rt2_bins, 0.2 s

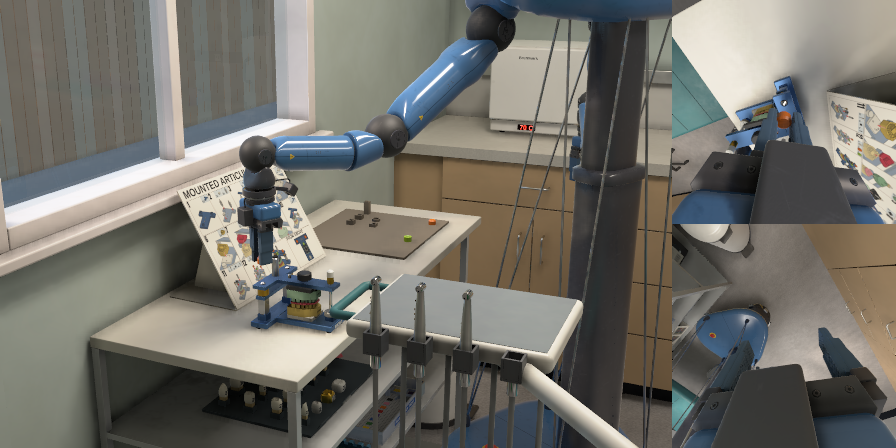R 318 -455 913, 0 0 -100, 0 -100 0, 94. L 117 824 959, 0 -1 -100, 100 -1 0, 21. Base. Camera -1419 1698 1563, 79 -55 -29, -57 -82 -1

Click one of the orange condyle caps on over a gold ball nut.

0 128 128 128 128 128 128 0 127 129 125 128 127 128 255 128 128 128
